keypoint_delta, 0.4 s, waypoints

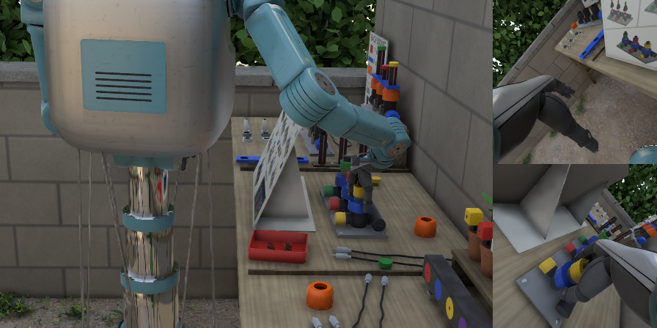R 296 597 1567, 0 100 0, -25 0 97, 53, tips 15 12 124, 21 80 125, 4 79 125. L -152 576 1810, 0 100 0, -13 0 -99, 96, tips 15 12 123, 21 -106 124, 4 -106 125. Base. Camera 670, 1 31 95, 100 -2 0

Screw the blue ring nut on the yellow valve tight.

R500500499469500517532499486t502527495i499483498m501490497 L500500500 B500500500
